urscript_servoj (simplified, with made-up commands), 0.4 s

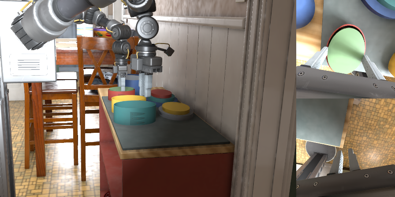R joints 126 48 -121 131 -73 15 -34, 410 -321 206, 0 0 -100, 40 -92 0, 15. L joints 107 53 -126 112 -66 1 -36, 464 389 77, 1 0 -100, -4 -100 0, 89. Torso joints 677. Base. Camera 134 -1386 451, 25 94 -23, 97 -25 2
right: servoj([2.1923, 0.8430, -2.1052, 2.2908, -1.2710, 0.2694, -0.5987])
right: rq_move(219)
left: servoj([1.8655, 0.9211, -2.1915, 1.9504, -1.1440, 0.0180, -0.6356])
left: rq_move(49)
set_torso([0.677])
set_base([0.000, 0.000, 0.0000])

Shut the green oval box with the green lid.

left: servoj([1.8635, 0.9217, -2.1917, 1.9490, -1.1427, 0.0171, -0.6372])
left: rq_move(14)
set_base([0.000, 0.000, 0.0003])
